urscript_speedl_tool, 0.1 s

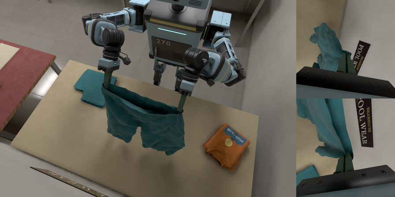R -204 682 415, -23 71 -67, -25 -70 -66, 2. L 113 682 302, -24 71 -66, -24 -70 -67, 3. Base. Camera 1239, -3 89 45, 100 3 0

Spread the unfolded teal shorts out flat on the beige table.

speedl(in_tool([-0.001, 0.050, 0.069, -0.17, -0.01, -0.02]), a=5) # right
rq_move(255) # right
speedl(in_tool([0.006, 0.042, 0.072, -0.19, -0.03, -0.01]), a=5) # left
rq_move(250) # left
set_base([0.000, 0.000, 0.00])
